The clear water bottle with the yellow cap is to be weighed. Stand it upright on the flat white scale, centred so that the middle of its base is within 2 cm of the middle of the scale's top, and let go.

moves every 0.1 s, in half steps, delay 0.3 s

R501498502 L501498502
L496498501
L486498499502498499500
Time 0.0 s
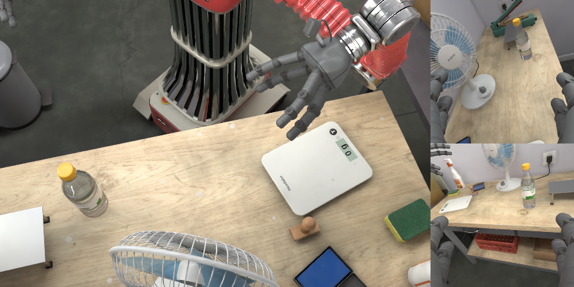C564 R404673420552533421415521452126t518426647i518574647m482574647r482426647e374722511 L524660347421543457474540588126t518574647i518426647m482426647r482574647e595707402

L469498497504496499500
L451500497507492499500
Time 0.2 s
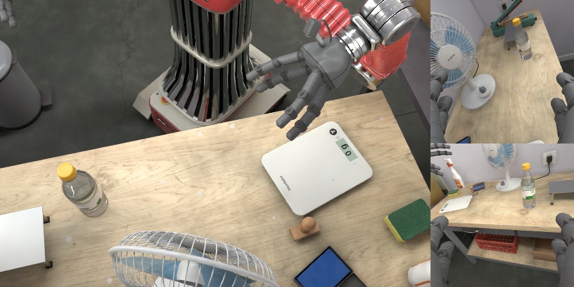C564 R404673420552533421415521452126t518426647i518574647m482574647r482426647e374722511 L524661347421543457474540588126t518574647i518426647m482426647r482574647e595707402

L439502496509490498500
L437502495509490498500
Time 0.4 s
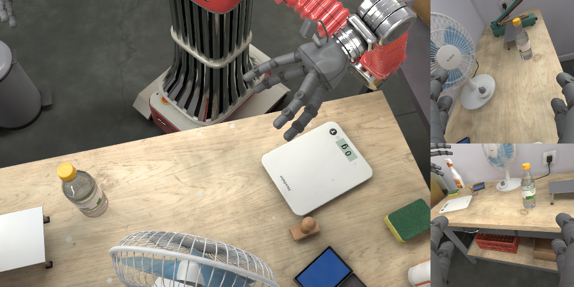C564 R404673420552533421415521452126t518426647i518574647m482574647r482426647e374722511 L521661347422544456473539588126t518574647i518426647m482426647r482574647e595706402

L438500494510488500500
L438500494512488498500
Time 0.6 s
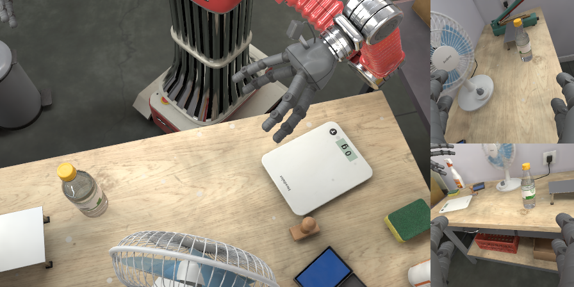C564 R404673420552533421415521452126t518426647i518574647m482574647r482426647e374722511 L515661346424546455470536588126t518574647i518426647m482426647r482574647e595702400

L441500494512488498500
L442500496512488498500
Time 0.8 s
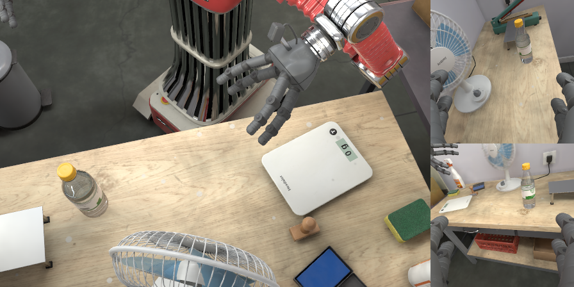C564 R404673420552533421415521452126t518426647i518574647m482574647r482426647e374722511 L508662345426548454467533588126t518574647i518426647m482426647r482574647e595697398

L445502496512488498500
L445502496510488497500
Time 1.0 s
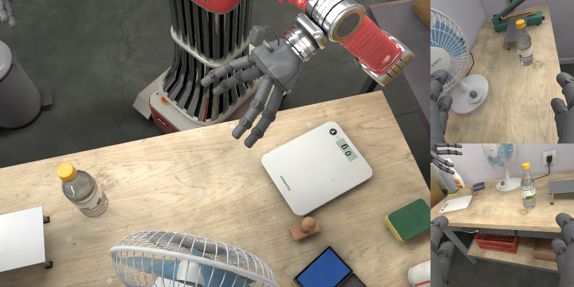C564 R404673420552533421415521452126t518426647i518574647m482574647r482426647e374722511 L502662344428551453463530588126t518574647i518426647m482426647r482574647e595691395

L444500495512488498500
L445500493512486498500
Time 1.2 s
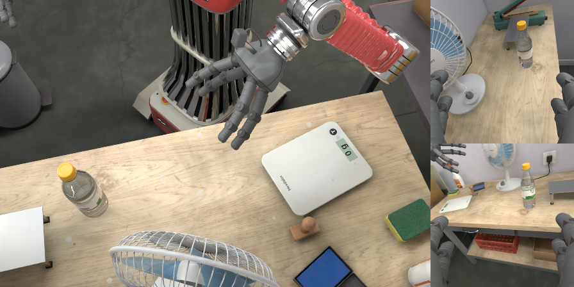C564 R404673420552533421415521452126t518426647i518574647m482574647r482426647e374722511 L496663344431554452460526588126t518574647i518426647m482426647r482574647e594685393

L445502493512486498500
L441502494512486498500
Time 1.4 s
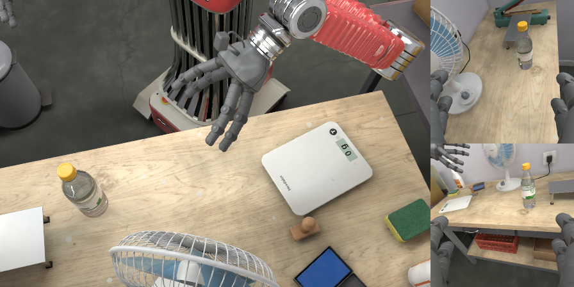C564 R404673420552533421415521452126t518426647i518574647m482574647r482426647e374722511 L490663343434557451456523587126t518574647i518426647m482426647r482574647e593677390

L439502496512486498500
L438502494513486497500
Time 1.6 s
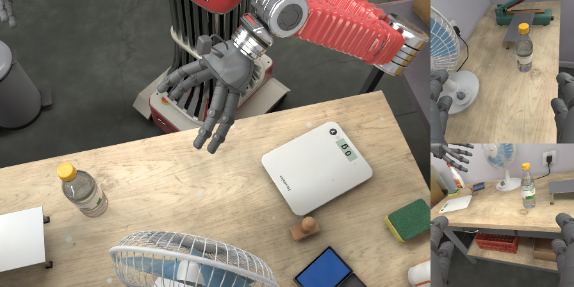C564 R404673420552533421415521452126t518426647i518574647m482574647r482426647e374722511 L484664342437560450451520585126t518574647i518426647m482426647r482574647e590669388

L437504492513486497500
L433504491514484499500e439424480
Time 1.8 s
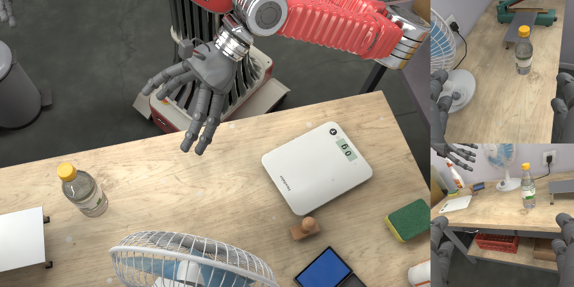C564 R404673420552533421415521452126t518426647i518574647m482574647r482426647e374722511 L479664342439562450448517584126t518574647i518426647m482426647r482574647e589665387

L428508492514484499500e428430479
L426508491516484497500e419432481
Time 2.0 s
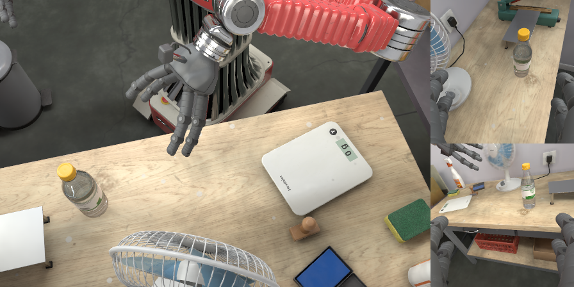C564 R404673420552533421415521452126t518426647i518574647m482574647r482426647e374722511 L471665341444566450443513581126t518574647i518426647m482426647r482574647e581651384

L421510490516484497500e411436483
L421514490513484497500e408446485
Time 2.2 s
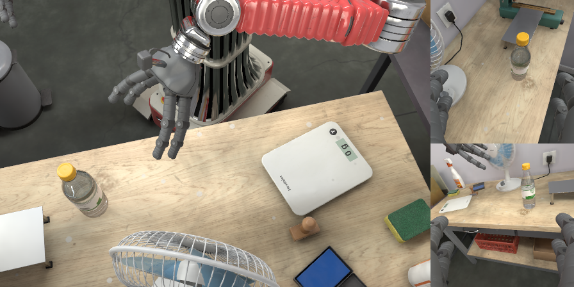C564 R404673420552533421415521452126t518426647i518574647m482574647r482426647e374722511 L464666339447569450438509578126t518574647i518426647m482426647r482574647e574644381

L423518488513486497500e409458487
L426522486512488498500
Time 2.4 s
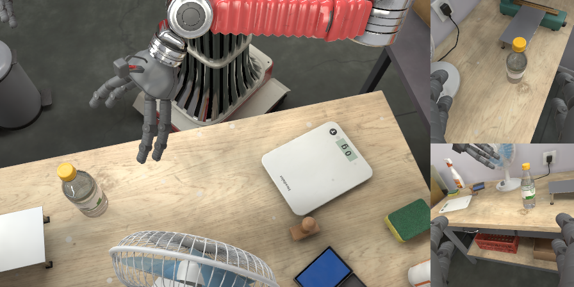C564 R404673420552533421415521452126t518426647i518574647m482574647r482426647e374722511 L455667338451573452434505575126t518574647i518426647m482426647r482574647e564637380

L439526486509490498500
L456528487504494499500
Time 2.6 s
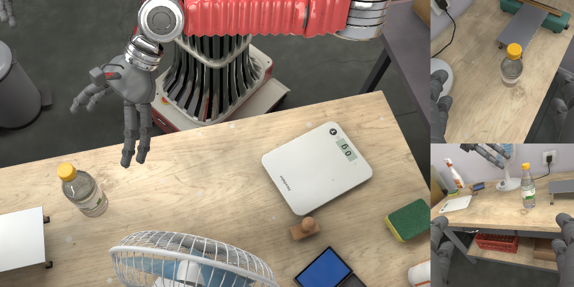C564 R404673420552533421415521452126t518426647i518574647m482574647r482426647e374722511 L447670337455576453430503571126t518574647i518426647m482426647r482574647e555632378

L474524490
L489518493
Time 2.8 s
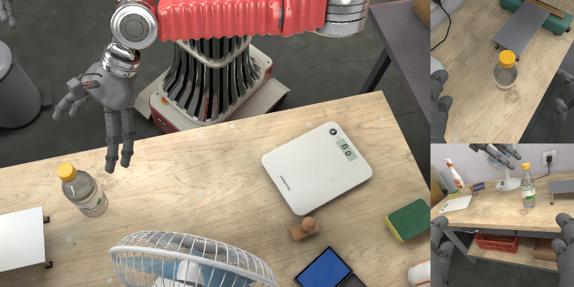C564 R404673420552533421415521453126t518426647i518574647m482574647r482426647e374722511 L440673335457578454427501569126t518574647i518426647m482426647r482574647e546629377

L497510497
R501496502
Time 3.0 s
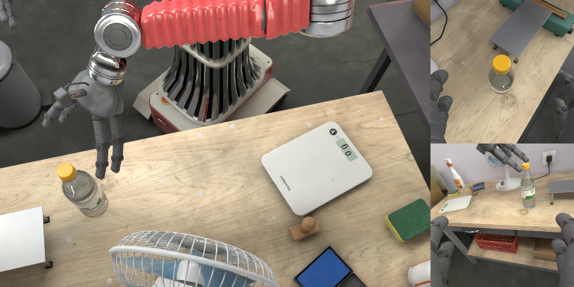C564 R404673420552533421415521452126t518426647i518574647m482574647r482426647e374722511 L437676334458578454426501568126t518574647i518426647m482426647r482574647e542629377

hold
hold
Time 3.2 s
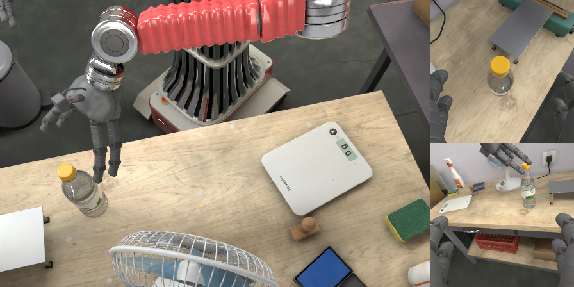C564 R404673420552533421415521452126t518426647i518574647m482574647r482426647e374722511 L436677334458578454427500568126t518574647i518426647m482426647r482574647e542630376

hold
hold
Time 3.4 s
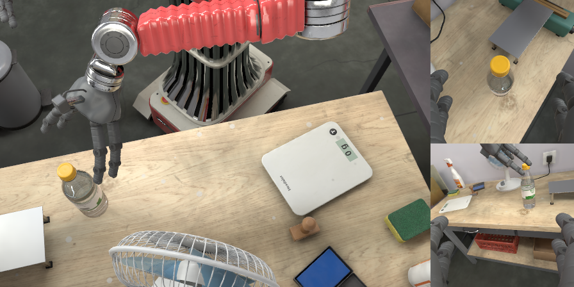C564 R404673420552533421415521452126t518426647i518574647m482574647r482426647e374722511 L436678334458578454427500568126t518574647i518426647m482426647r482574647e542630376

hold
L503494500
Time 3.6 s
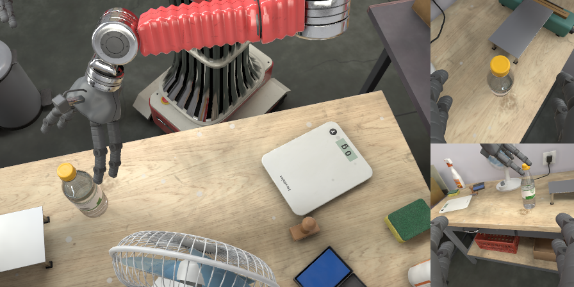C564 R404673420552533421415521452126t518426647i518574647m482574647r482426647e374722511 L436678334458578454427500568126t518574647i518426647m482426647r482574647e542630376

L504492502
L503494503
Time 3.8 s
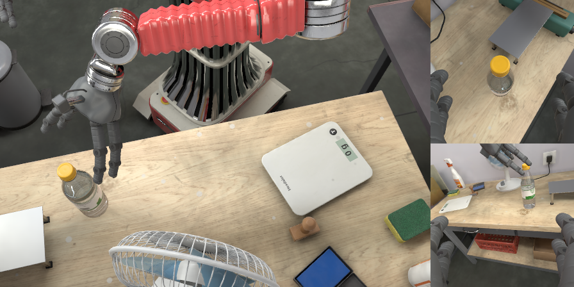C564 R404673420552533421415521452126t518426647i518574647m482574647r482426647e374722511 L436678334458578454427500568126t518574647i518426647m482426647r482574647e542630376

hold
hold
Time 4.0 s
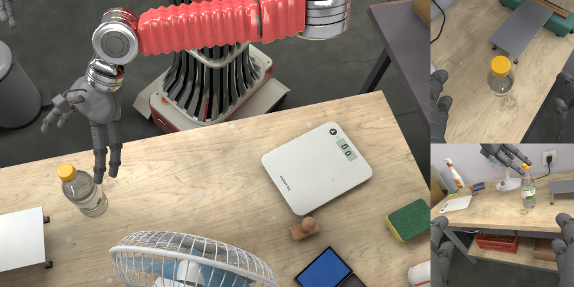C564 R404673420552533421415521452126t518426647i518574647m482574647r482426647e374722511 L437677333458578454427501568126t518574647i518426647m482426647r482574647e542630376

L499504498t500498500i500502500m500502500r500498500
L497512497t500495500i500505500m500505500r500495500
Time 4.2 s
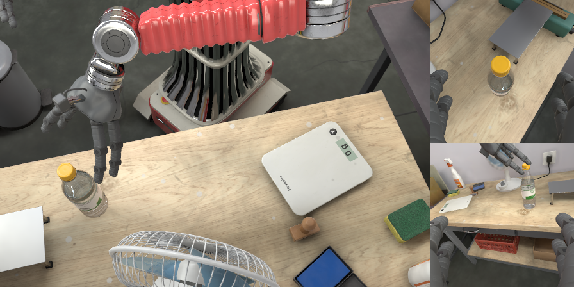C564 R404673420552533421415521452126t518426647i518574647m482574647r482426647e374722511 L437677334458578454427500568126t518574647i518426647m482426647r482574647e542630376

L494528492t500492500i500508500m500508500r500492500
L490540488t500490500i500510500m500510500r500490500
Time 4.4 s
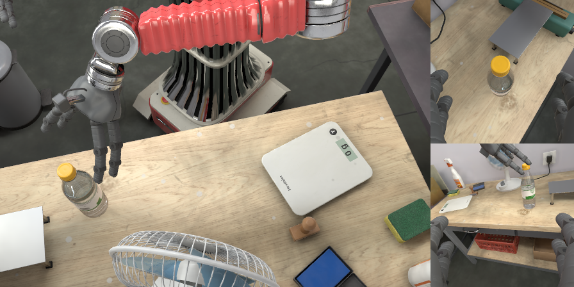C564 R404673420552533421415521452126t518426647i518574647m482574647r482426647e374722511 L436678334458578454427500568126t518574647i518426647m482426647r482574647e542630376

L487550485t500490500i500511500m500511500r500489500e483524486
L486558483t500492500i500511500m500511500r500489500
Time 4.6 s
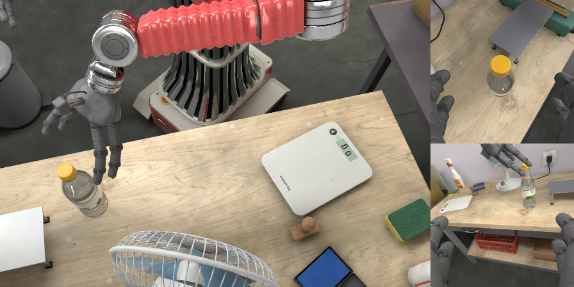C564 R404673420552533421415521452126t518426647i518574647m482574647r482426647e374722511 L436681333458578454427500568122t518569647i518431647m482431647r482569647e541631376

L488558482t500494500i500511500m500511500r500489500
L487554485t500495500i500511500m500511500r500489500
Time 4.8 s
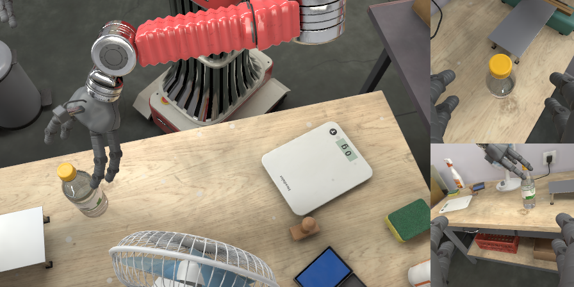C564 R404673420552533421415521452126t518426647i518574647m482574647r482426647e374722511 L434686331458578454427501568108t518562647i518438647m482438647r482562647e539633374

L490544488t500494500i500504500m500504500r500496500
L491536489t500493500i500504500m500504500r500496500
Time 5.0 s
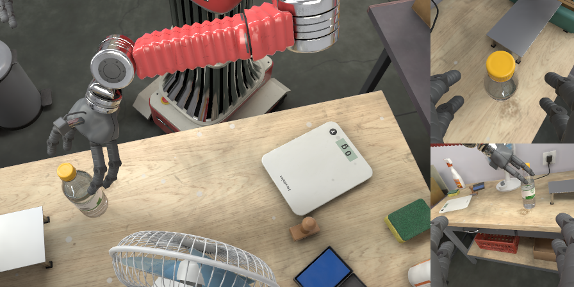C564 R404673420552533421415521452126t518426647i518574647m482574647r482426647e374722511 L433693329458578454427501568097t518558647i518445647m482445647r482555647e537635373

L494528492i500500499m500500499r500500499
L495522494i500512500m500512500r500488500
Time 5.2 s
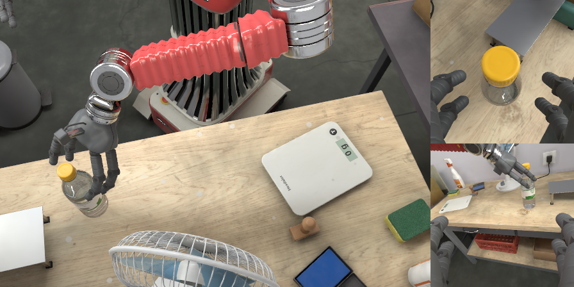C564 R404673420552533421415521452126t518426647i518574647m482574647r482426647e374722511 L431698327458578454427501568089t518554647i518450647m482450647r482550647e535637372

L497514497t500502500i500501500m500501500r500499500
L499508498t500499500i500501500m500501500r500499500
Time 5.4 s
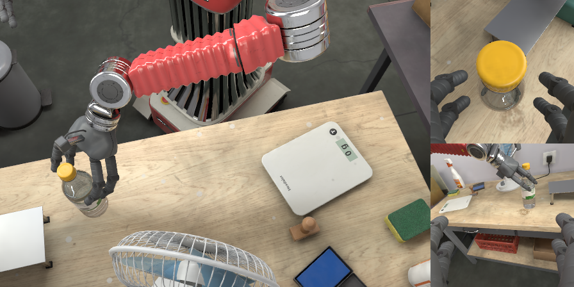C564 R404673420552533421415521452126t518426647i518574647m482574647r482426647e374722511 L430701326458578454427501568084t518550647i518451647m482451647r482549647e534638372

L500502500t500498500i500501500m500501500r500499500
Lt500497500i500499500m500499500r500501500
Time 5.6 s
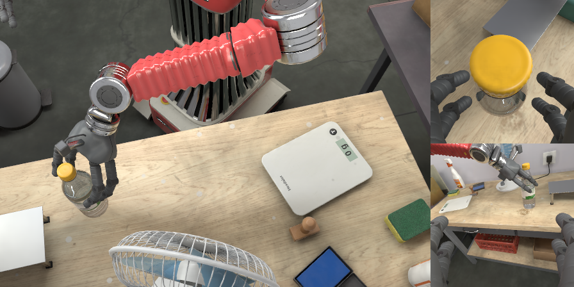C564 R404673420552533421415521452126t518426647i518574647m482574647r482426647e374722511 L430703326458578454427501568079t518549647i518455647m482455647r482545647e533638371

Lt500498500
Li500498500m500498500r500502500
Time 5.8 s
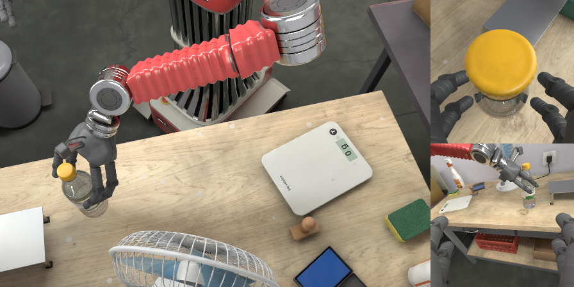C564 R404673420552533421415521452126t518426647i518574647m482574647r482426647e374722511 L430704326458578454427501568080t518550647i518454647m482454647r482546647e533639371

Lt500499500i500502500m500502500r500498500
Lt500495500i500505500m500505500r500495500
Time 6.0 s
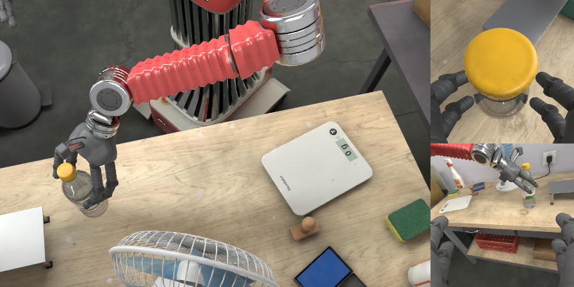C564 R404673420552533421415521452126t518426647i518574647m482574647r482426647e374722511 L430704326458578454427501568078t518548647i518454647m482454647r482546647e533639371

hold
Lt500496500i500505500m500505500r500495500
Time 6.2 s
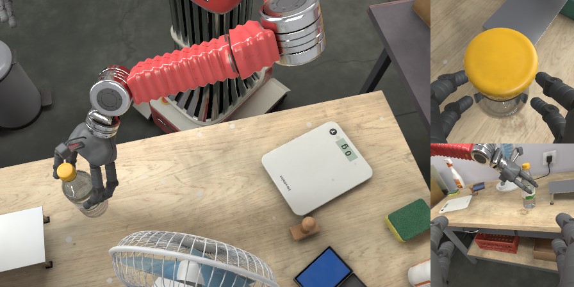C564 R404673420552533421415521452126t518426647i518574647m482574647r482426647e374722511 L430704326458578454427501568078t518547647i518454647m482454647r482546647e533639371

Lt500496500i500505500m500505500r500495500
Lt500496500i500505500m500505500r500495500
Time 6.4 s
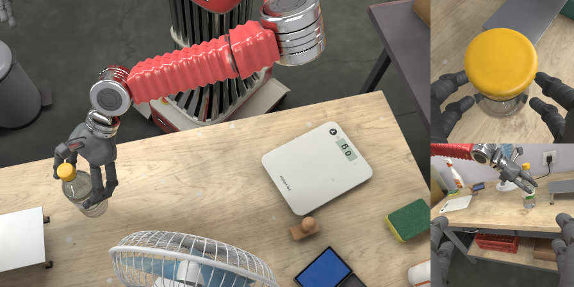C564 R404673420552533421415521452126t518426647i518574647m482574647r482426647e374722511 L430704326458578454427501568071t518544647i518457647m482457647r482543647e533639371

Lt500495500i500505500m500505500r500495500
Lt500495500i500505500m500505500r500495500
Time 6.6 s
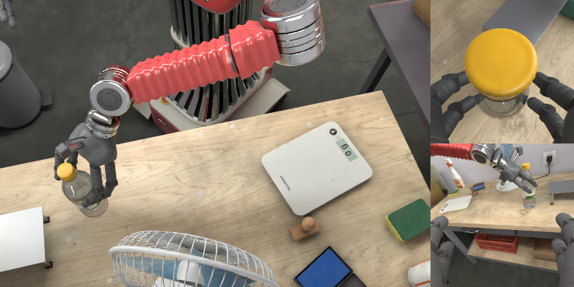C564 R404673420552533421415521452126t518426647i518574647m482574647r482426647e374722511 L430704326458578454427501568066t518542647i518460647m482460647r482540647e533639371

Lt500495500i500505500m500505500r500495500
Lt500495500i500505500m500499500r500495500
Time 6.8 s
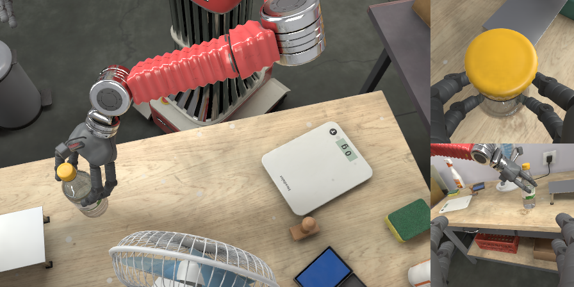C564 R404673420552533421415521452126t518426647i518574647m482574647r482426647e374722511 L430704326458578454427501568061t518539647i518463647m482462647r482537647e533639371

Lt500495500i500500499m500499500r500499500
Lt500497499i500505499m500506499r500495499
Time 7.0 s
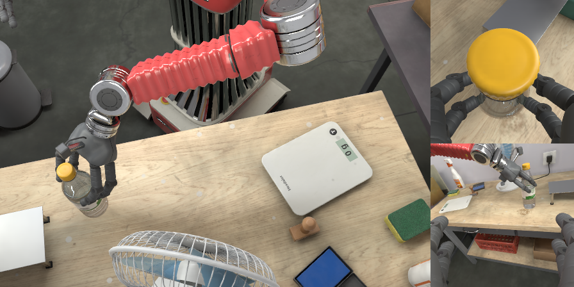C564 R404673420552533421415521452126t518426647i518574647m482574647r482426647e374722511 L430704326458578454427501568056t518536647i518464647m482464647r482535647e533639371

Lt500490497i500518496m500519496r500484496
Lt500483495i500529492m500530492r500474492
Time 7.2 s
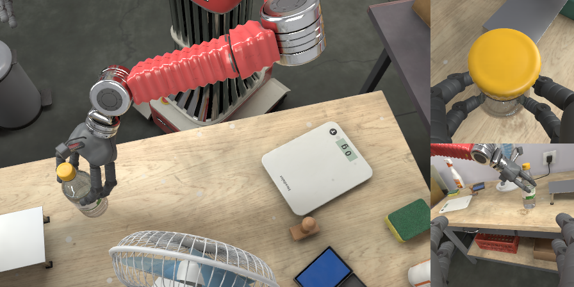C564 R404673420552533421415521452126t518426647i518574647m482574647r482426647e374722511 L430704326458578454427501568054t518534647i518464647m482463647r482534647e533639371

L501494502t500480495i500531491m500531491r500471491
L501488502t500481495i500528492
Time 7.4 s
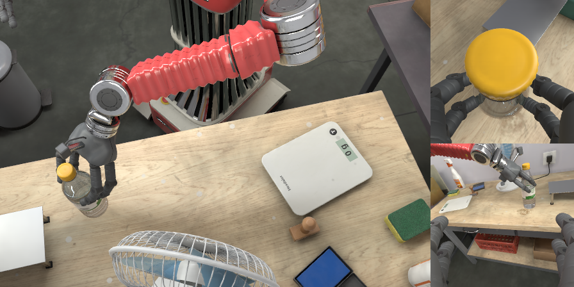C564 R404673420552533421415521452126t518426647i518574647m482574647r482426647e374722511 L430704326458578454427500568052t518533646i518466646m482465646r482533646e533639371

L501478502m500527492
L503460503r500472491
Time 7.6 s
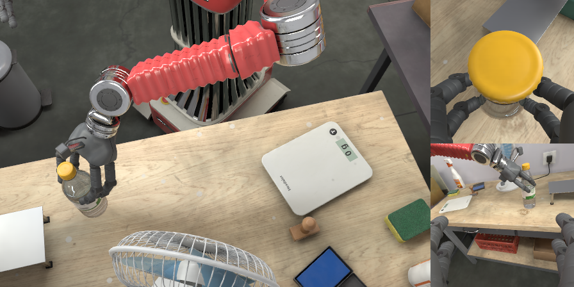C564 R404673420552533421415521452126t518426647i518574647m482574647r482426647e374722511 L430704326458578454427501568047t519532646i518469646m482468646r482532646e533639371

L508446504501498502500e514492504
L526434507
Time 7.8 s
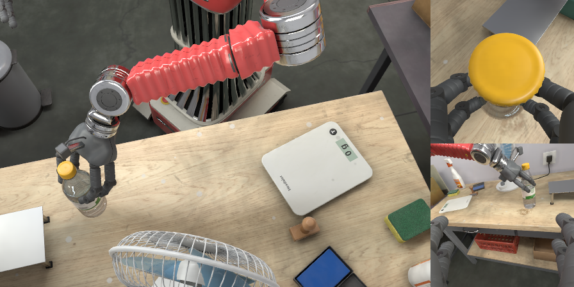C564 R404673420552533421415521452126t518426647i518574647m482574647r482426647e374722511 L430704325458578454427501568046t519531646i518469646m482469646r482532646e533639371

L546434509500496500500
L568444514498494501500
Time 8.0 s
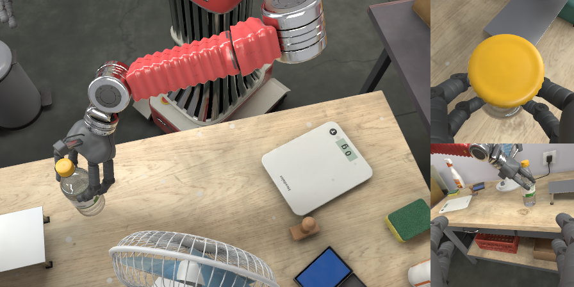C564 R404673420552533421415521452126t518426647i518574647m482574647r482426647e374722511 L430698326458578454426500568046t519531646i518469646m482469646r482531646e534637372

L589460517500494500500
L605474517500494500500
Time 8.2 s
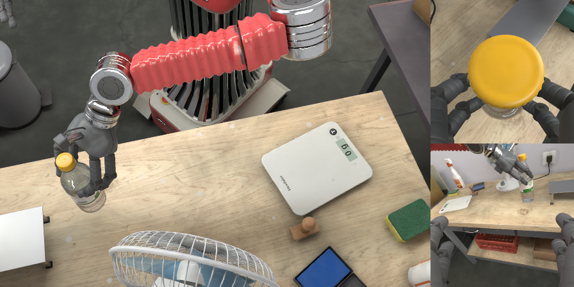C564 R404673420552533421415521452126t518426647i518574647m482574647r482426647e373722511 L433694326458578454426500567046t519531646i518469646m482469646r482531646e536637372

L609484519500492500500
L607492520500492500500e601544518
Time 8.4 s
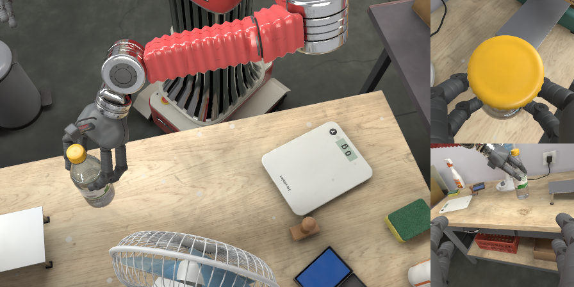C564 R404673420552533421415521452126t518426647i518574647m482574647r482426647e373722511 L443688328459578452424500565046t519531646i518469646m482469646r482531646e547635374

L607496520499492498500e593556519
L606496519499492498500e592564523
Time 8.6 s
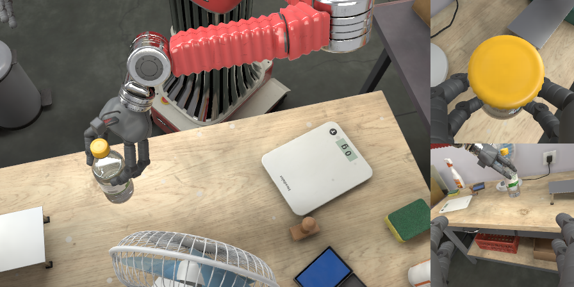C564 R404673420552533421415521452126t518426647i518574647m482574647r482426647e374722511 L455687329460578451422500563046t519531646i518469646m482469646r482531646e558638376

L601496518502492499500e579570523
L595496518502492499500e570572525
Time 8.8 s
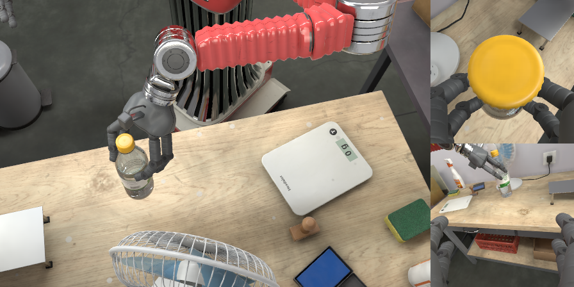C564 R404673420552533421415521452126t518426647i518574647m482574647r482426647e374722511 L466687331462578450421500561046t519531646i518469646m482469646r482531646e568644378

L594496516500492500500e564580528
L589494517500492500500e554584528
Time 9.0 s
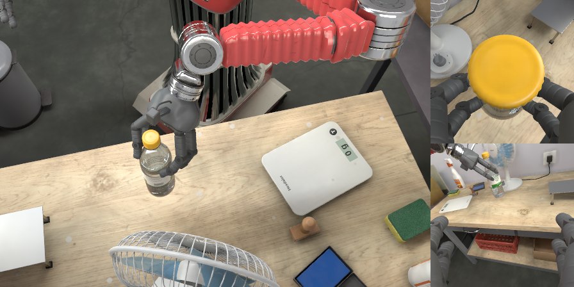C564 R404673420552533421415521452126t518426647i518574647m482574647r482426647e374722511 L476686333463578449419500559046t519531646i518469646m482469646r482531646e577651381

L588496516499492498500
L588496516500492497500
